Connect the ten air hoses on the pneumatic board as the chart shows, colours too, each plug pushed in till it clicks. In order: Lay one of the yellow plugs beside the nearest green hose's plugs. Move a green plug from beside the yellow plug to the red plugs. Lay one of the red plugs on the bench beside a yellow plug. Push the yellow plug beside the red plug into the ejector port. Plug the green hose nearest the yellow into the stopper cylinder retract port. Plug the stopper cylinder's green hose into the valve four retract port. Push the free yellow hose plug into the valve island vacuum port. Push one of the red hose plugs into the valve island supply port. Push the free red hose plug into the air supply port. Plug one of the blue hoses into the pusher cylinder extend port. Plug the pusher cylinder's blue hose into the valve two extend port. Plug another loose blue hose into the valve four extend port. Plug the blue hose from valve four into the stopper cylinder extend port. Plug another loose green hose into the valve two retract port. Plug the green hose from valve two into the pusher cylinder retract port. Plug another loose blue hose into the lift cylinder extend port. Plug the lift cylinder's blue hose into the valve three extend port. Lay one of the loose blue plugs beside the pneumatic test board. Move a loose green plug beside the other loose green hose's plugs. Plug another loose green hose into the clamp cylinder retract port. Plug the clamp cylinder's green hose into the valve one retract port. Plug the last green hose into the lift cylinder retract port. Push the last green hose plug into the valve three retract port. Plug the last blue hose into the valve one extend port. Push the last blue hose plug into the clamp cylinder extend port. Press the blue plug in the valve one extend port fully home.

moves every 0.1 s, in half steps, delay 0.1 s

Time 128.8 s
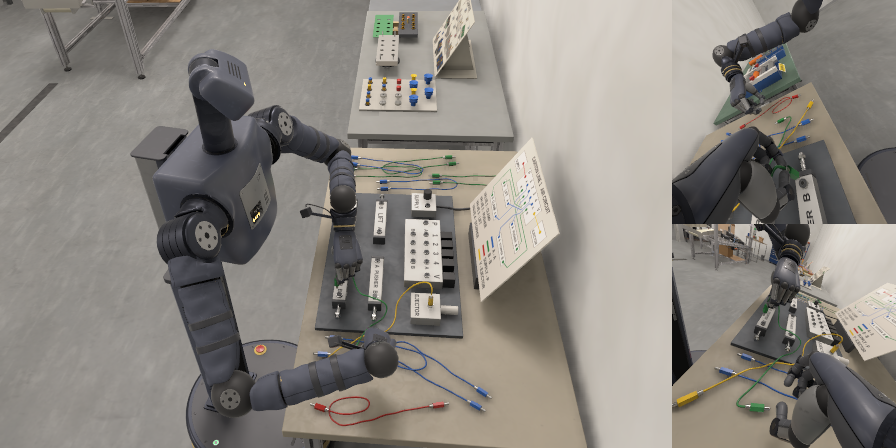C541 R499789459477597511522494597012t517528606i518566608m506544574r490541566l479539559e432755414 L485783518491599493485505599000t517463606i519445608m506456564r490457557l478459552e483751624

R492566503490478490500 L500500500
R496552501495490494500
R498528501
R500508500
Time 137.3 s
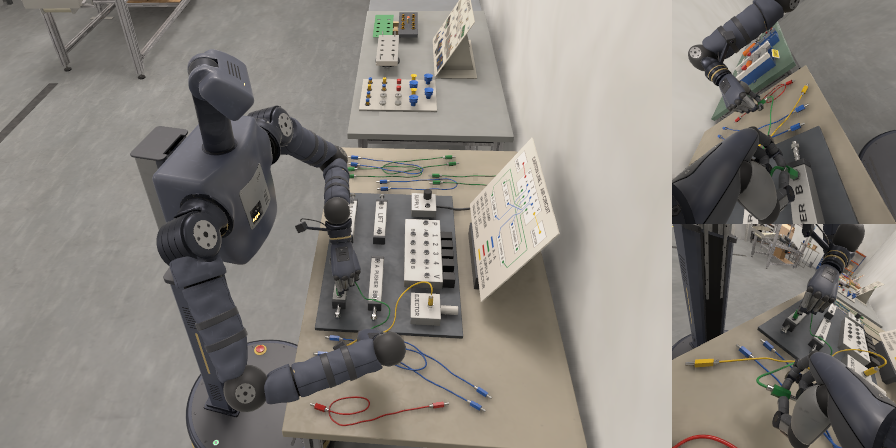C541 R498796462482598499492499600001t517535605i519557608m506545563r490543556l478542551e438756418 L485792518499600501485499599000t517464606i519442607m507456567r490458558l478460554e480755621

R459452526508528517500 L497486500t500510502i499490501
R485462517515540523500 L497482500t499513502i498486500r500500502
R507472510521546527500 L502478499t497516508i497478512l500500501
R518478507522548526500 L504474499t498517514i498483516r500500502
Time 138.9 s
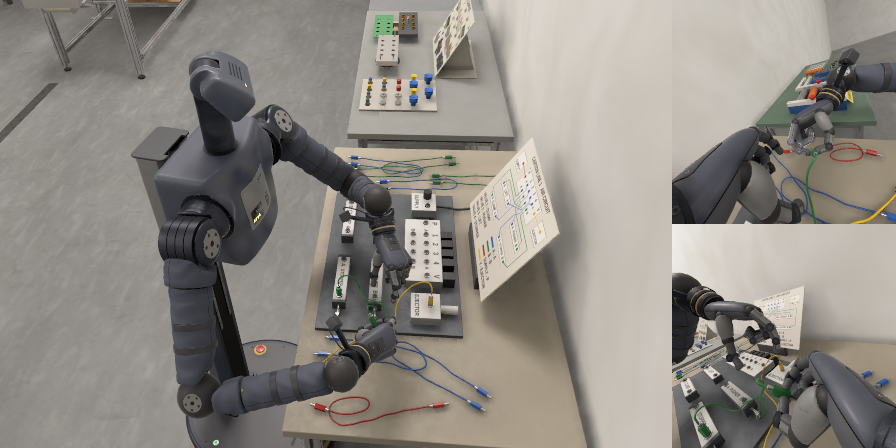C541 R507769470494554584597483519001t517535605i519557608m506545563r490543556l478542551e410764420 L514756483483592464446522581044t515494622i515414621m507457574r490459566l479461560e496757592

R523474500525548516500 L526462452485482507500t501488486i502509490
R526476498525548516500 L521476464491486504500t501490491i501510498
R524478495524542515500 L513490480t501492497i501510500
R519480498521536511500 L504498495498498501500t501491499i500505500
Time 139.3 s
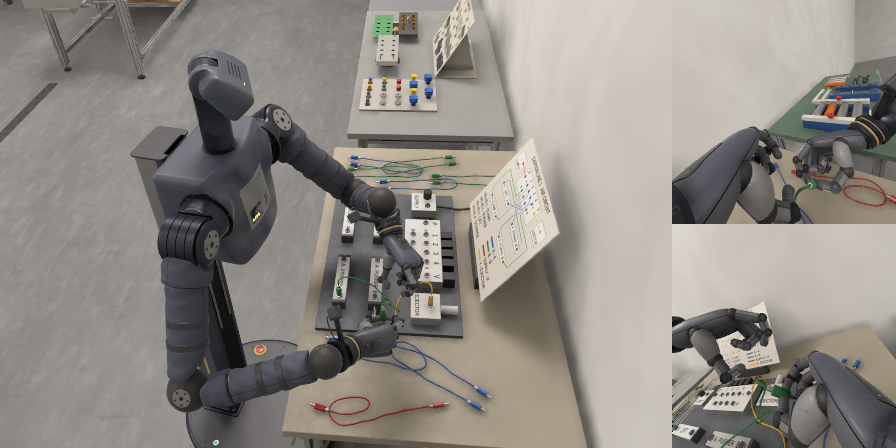C541 R513763469519539590598495481001t517535605i519557608m506545563r490543556l478542551e403767425 L519749474484587453435526571022t517480606i517429608m507457574r490459566l479461560e497758580

R516482501518530507500 L498500501t500497501i500501500
R513488500514522505500 Lt500502500i501502499m500500499r500500499l500500499
R507494500507512502500 Lt500502500i500502500m499500500r500501500l501500500
Lt500498500
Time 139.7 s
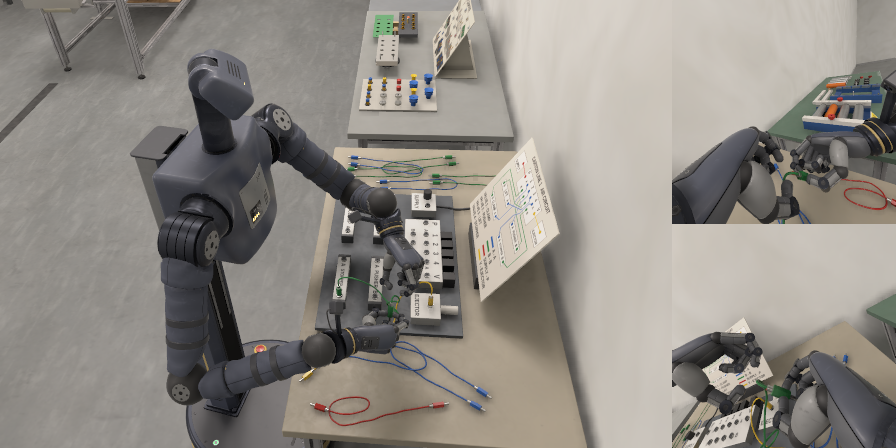C541 R517759469535530589593504463001t517535605i519557608m506545563r490543556l478542551e401770431 L519748474484587453435526571016t517476606i518433607m507457574r490459565l478461559e497758579

Lm500500501r500500501
Lt500499500i500502500
Lt501496498i501505498m500500498r500500498l500499499
Lt500499499i500501499m500499500r499500500l500499500
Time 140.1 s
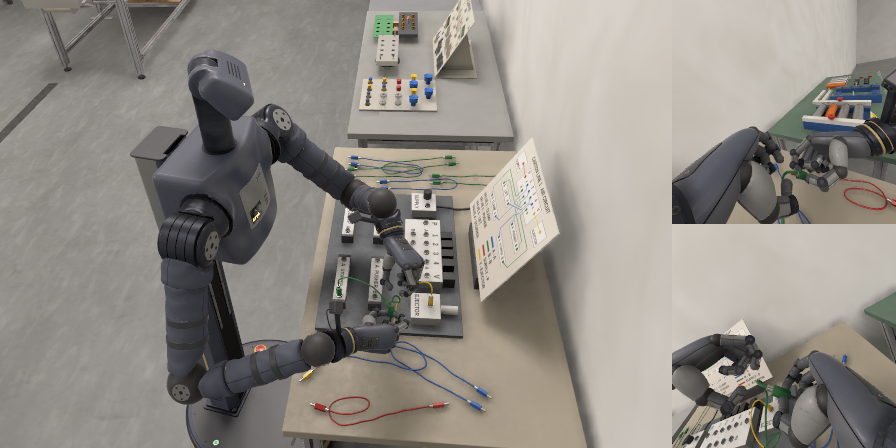C541 R517759469535530589592504462001t517535605i519557608m506545563r490543556l478542551e401770432 L519748474484587453435526571013t517474606i518435608m506457574r490460566l479461560e497758579

Lt501499500i500498500m500500501
Rt502506498i501491494 Lt500500501i499497501r500500501l500500501
hold
hold
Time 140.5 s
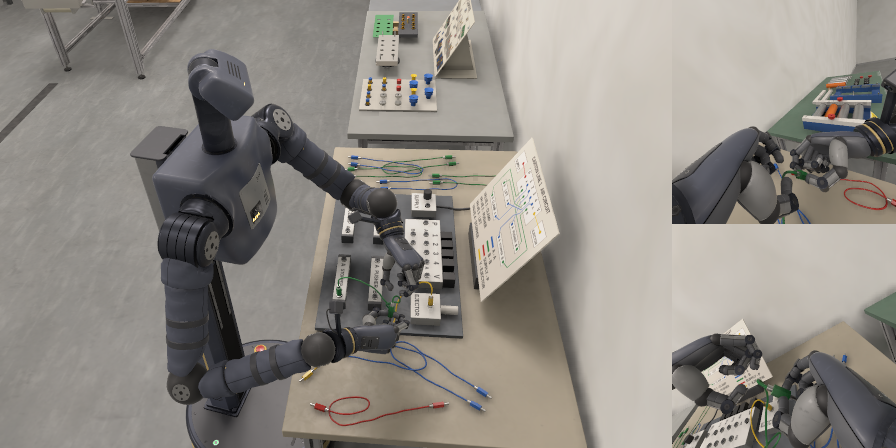C541 R517759469535530589592504462001t518534606i518557608m506545563r490543556l478542551e401770432 L519748474484587453435526571011t518472606i517434607m506457575r490460566l479460560e497758579

hold
hold
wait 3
L498506494500500503500
L496514488499502506500
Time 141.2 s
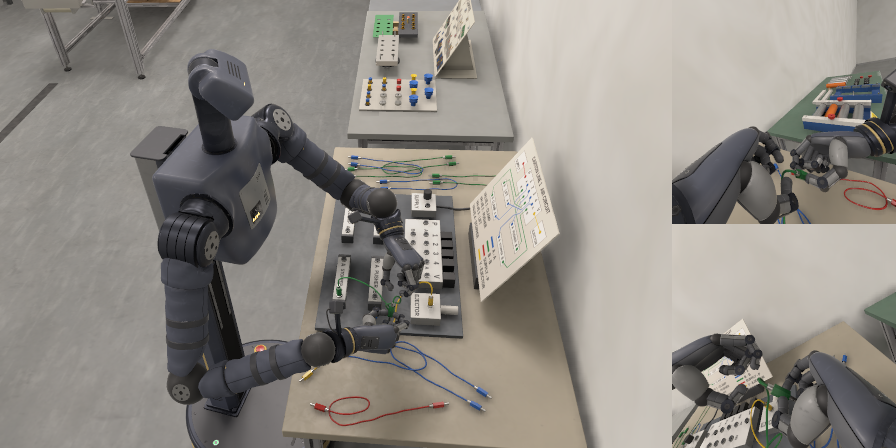C541 R517759469535530589592504462001t518534606i518557608m506545563r490543556l478542551e401770432 L519749474484587453435526571011t517472606i517434607m506457575r490460566l479461560e497758579

L493520485499504506500
L492524483499502506500t500496500i500504500
L493522485t500498500i500501500m500500499l500500499
L496514491t500496499i500504499m500500497r500500498l500500498
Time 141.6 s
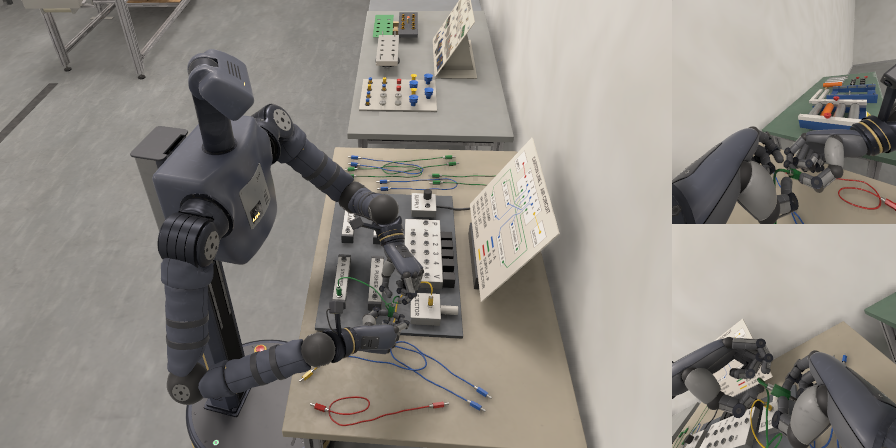C541 R517759469535530589592504462001t518534606i518557608m506545563r490543556l478542551e401770432 L518752471480586453435524572011t517472606i517434607m506457575r490460566l479461560e496759578

L498508497t500501500i500501500m500499500r499500500l500501500
L499504498t500499499i500503499m500500501r500500499l501500500
Lt500499501i500501501m500500502r500500501l500500501
Lt500499500i500502500m500500501
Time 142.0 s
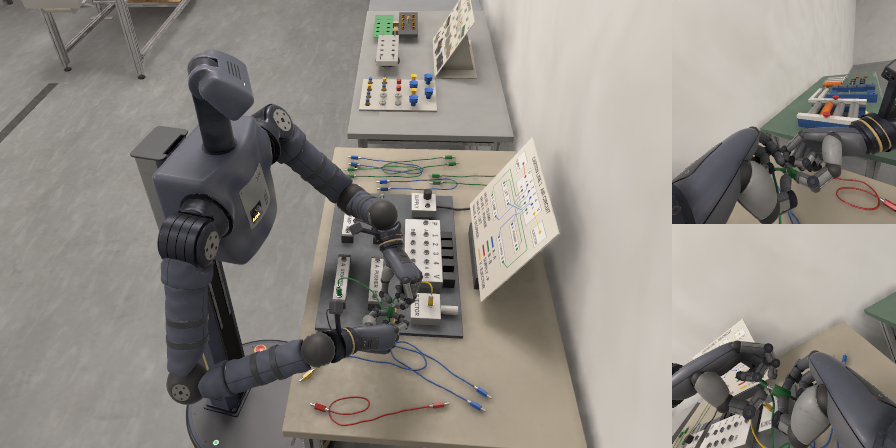C541 R517759469535530589592504462001t518534606i518557608m506545563r490543556l478542551e401770432 L518755469479586453435524572007t517469606i518438607m506456573r490460565l479461559e495760577

Lt500498501i500502501m500500501
Lt500499499i500502499
Lt501496498i501504498m500500499r500500498l501500498
Lt500500499i500501500m500500501r500500501l501500500
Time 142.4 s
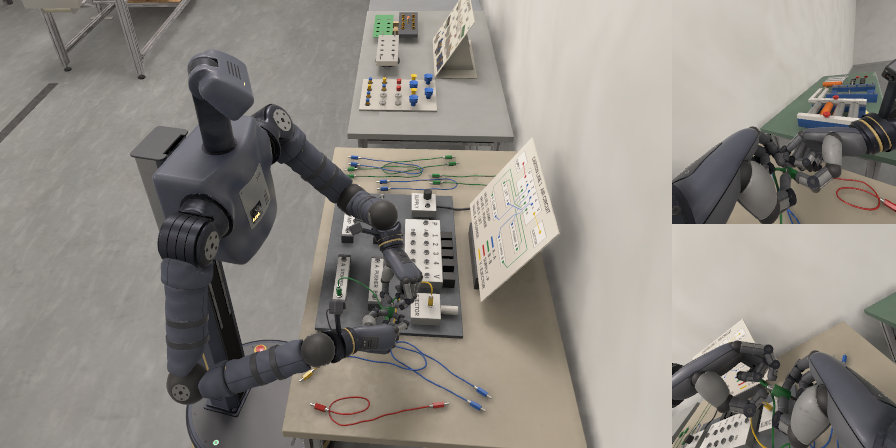C541 R517759469535530589592504462001t518534606i518557608m506545563r490543556l478542551e401770432 L518755469479586453435524572003t517467606i518440607m506457573r490460566l478461560e495760577

Lt500498499i500503499m500499500r500500499l501500499
Lt500500501i500500501m500500502r500500501l500500501
Li500501500m500500501
Lt500497499i500504499m500500499r500499498l500500499
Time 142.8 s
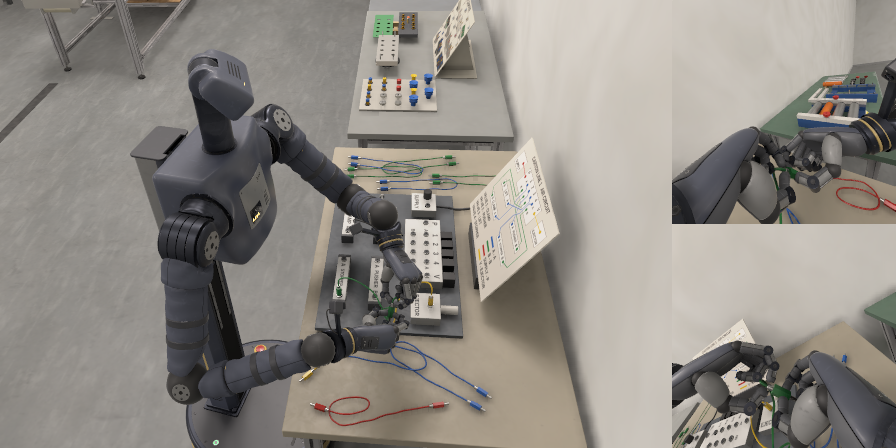C541 R517759469535530589592504462001t518534606i518557608m506545563r490543556l478542551e401770432 L518755469479586453435524572001t518465605i518442607m507456572r490460565l479461559e495760577

L499504498t500500501i500499501m500500502r500500501l500500501
L498508497i500503501r500500501l500500501
Li500500501m500500502l500500501
Lt500496498i501504498m500500499r500500499l501500499
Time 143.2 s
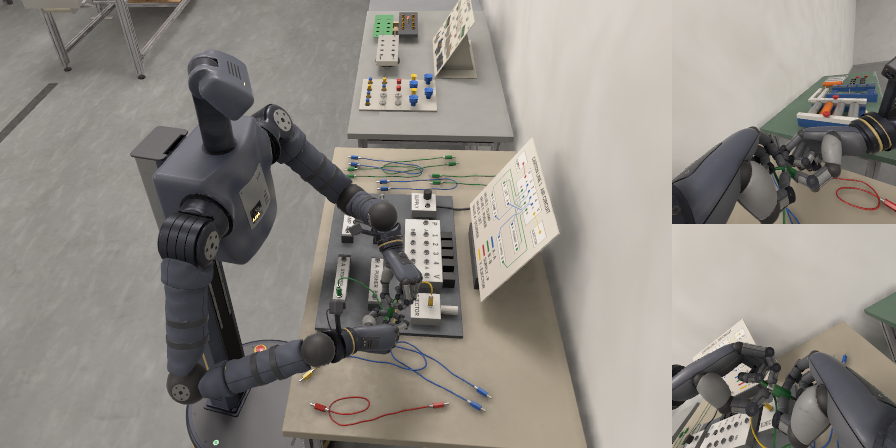C541 R517759469535530589592504462001t518534606i518557608m506545563r490543556l478542551e401770432 L517755469479586453435524572000t518465606i519444608m507457573r490460566l478461560e495760577

Lt500492497i501506497m500500497r500500497l501500497
L499502498t501492496m500500497
Lm500500497r500500497l501500497
Li501506497m500500497r500500497
